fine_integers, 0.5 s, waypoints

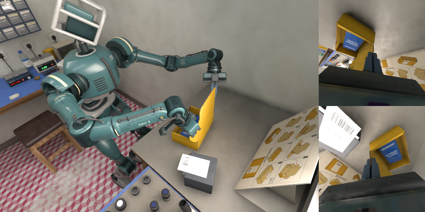R 609 -80 151, 16 34 -93, -91 42 0, 2. L 622 195 144, 19 -54 -82, 95 32 0, 2. Base. Camera 784 -533 729, -44 62 -65, 87 48 -12
60876,-8015,15087,-15041,23647,2904,214,62210,19494,14403,15118,21149,-4769,213,0,0,0

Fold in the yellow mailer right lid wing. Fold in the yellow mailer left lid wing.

59583,-7310,14938,-11374,25030,1948,0,60754,18809,14245,11795,22465,-3545,0,-1,1,0
